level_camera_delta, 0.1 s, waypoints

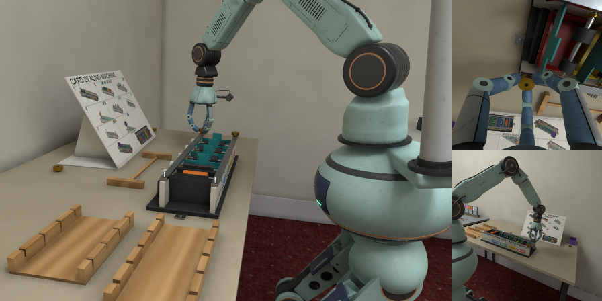R -64 267 1179, -1 100 1, -43 0 -90, 20, tips 0 -19 145, 16 9 146, -15 10 146. Base. Camera 368, 2 28 96, 100 -7 0

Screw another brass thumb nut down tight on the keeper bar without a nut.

R500499501500553500484t500515493i480490488m519487488 B500500500
